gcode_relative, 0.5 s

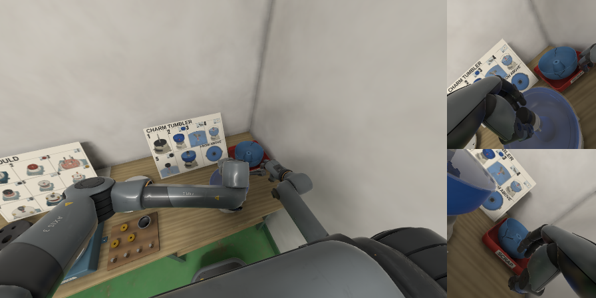R 468 -336 117, 30 -8 -95, 94 17 28, 46, tips 17 15 123, 26 78 124, 6 78 124, -13 40 67. L 438 -128 221, -1 -1 -100, -100 0 1, 36, tips 17 -20 124, 26 -73 125, 6 -73 125, -13 -40 67. Base. Head -14 49. Camera 126 -20 770, 64 -16 -75, -25 -97 0

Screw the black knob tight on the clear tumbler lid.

T1 G91 G1 X0.0 Y0.0 Z0.0 A0.0 B0.0 C0.0 S46.3
T2 G91 G1 X0.0 Y0.1 Z0.3 A-0.1 B-0.3 C-12.4 S12.1
T2 M100 (thumb) 0.7 -9.4 -3.0
T2 M100 (index) 0.4 2.0 -0.6
T2 M100 (middle) 0.0 3.3 -2.0
T2 M100 (ring) 0.1 0.0 -3.1
